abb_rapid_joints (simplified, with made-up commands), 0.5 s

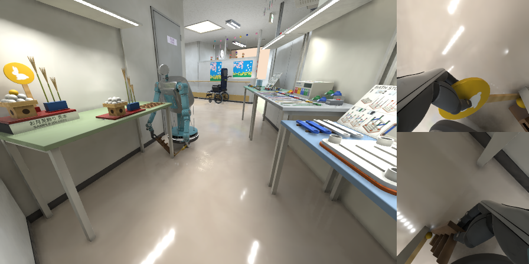R joints 37 11 -38 41 57 -51 70, 396 -107 224, -28 85 -45, 9 -44 -89, 7, tips 14 32 124, 22 53 125, 5 56 125. L joints 28 13 20 29 20 -65 64, 263 318 189, -16 -80 -58, 42 -59 70, 3, tips 15 -35 124, 21 -53 126, 4 -54 125. Torso joints 20. Base. Camera 1389 1542 1036, -70 -62 -37, -66 75 -1
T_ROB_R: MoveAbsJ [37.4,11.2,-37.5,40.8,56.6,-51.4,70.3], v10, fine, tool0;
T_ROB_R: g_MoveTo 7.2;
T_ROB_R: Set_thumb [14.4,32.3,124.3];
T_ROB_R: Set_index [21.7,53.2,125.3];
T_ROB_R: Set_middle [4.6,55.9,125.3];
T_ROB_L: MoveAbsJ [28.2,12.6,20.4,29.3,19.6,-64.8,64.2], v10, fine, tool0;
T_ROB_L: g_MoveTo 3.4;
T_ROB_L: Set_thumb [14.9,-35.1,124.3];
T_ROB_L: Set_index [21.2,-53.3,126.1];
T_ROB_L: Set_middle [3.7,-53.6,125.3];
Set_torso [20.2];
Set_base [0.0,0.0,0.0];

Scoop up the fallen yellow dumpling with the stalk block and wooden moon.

T_ROB_R: MoveAbsJ [37.3,11.0,-37.4,40.8,57.0,-51.6,70.0], v10, fine, tool0;
T_ROB_R: g_MoveTo 0.0;
T_ROB_R: Set_thumb [20.1,66.0,109.2];
T_ROB_R: Set_index [19.1,33.6,116.1];
T_ROB_R: Set_middle [4.5,46.4,121.4];
T_ROB_L: MoveAbsJ [25.9,11.9,20.5,34.5,19.6,-67.5,65.4], v50, fine, tool0;
T_ROB_L: g_MoveTo 0.0;
T_ROB_L: Set_thumb [16.7,-58.0,115.3];
T_ROB_L: Set_index [19.5,-35.5,118.2];
T_ROB_L: Set_middle [4.3,-47.4,122.6];
